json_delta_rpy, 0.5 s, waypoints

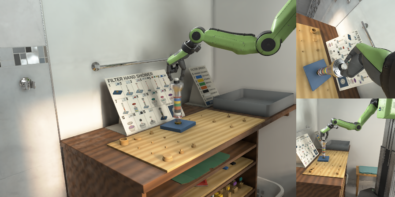R 654 -260 255, 3 -27 -96, 99 12 0, 18, tips 15 24 125, 15 70 126, 7 43 69, -10 41 61. Base. Camera 414 963 427, 29 -93 -21, -96 -29 -6

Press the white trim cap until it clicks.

{"arm": {"position": {"x": -1.5, "y": 0.1, "z": 13.7}, "rotation": {"roll": 1.2, "pitch": -0.5, "yaw": -1.8}, "thumb": {"thumb_x": 0.2, "thumb_y": -0.1, "thumb_z": 0.0}, "index": {"index_x": -0.3, "index_y": 0.8, "index_z": 0.0}, "middle": {"middle_x": -0.9, "middle_y": -0.6, "middle_z": 4.3}, "ring": {"ring_x": 0.0, "ring_y": -0.2, "ring_z": 4.3}}}
